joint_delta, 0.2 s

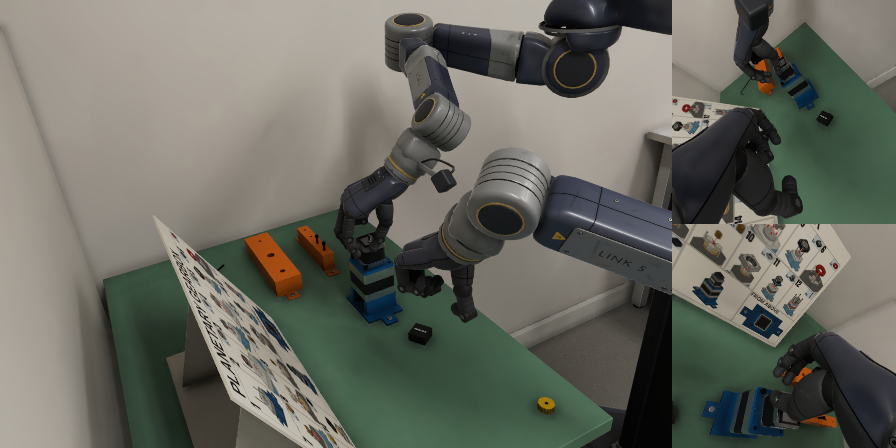R joints 47 96 -102 111 49 -79 84, 505 -221 148, 2 -16 -99, 97 -25 6, 14, tips 15 33 125, 24 62 125, 6 60 125, -10 41 65, -21 40 58. L joints 23 71 -66 78 88 -78 -36, 511 2 171, 0 0 -100, -10 100 0, 27, tips 16 -18 107, 16 -76 108, 6 -44 74, -10 -40 66, -22 -39 60. Torso joints 561. Base. Camera 845 470 607, -34 -81 -47, -90 43 -9

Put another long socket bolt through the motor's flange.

R499500501499501500500501t500499500i500499500m500501500r500500500l500499501 L500500500500500500500501t500500500m500500500r500500500l500500500 B500500500
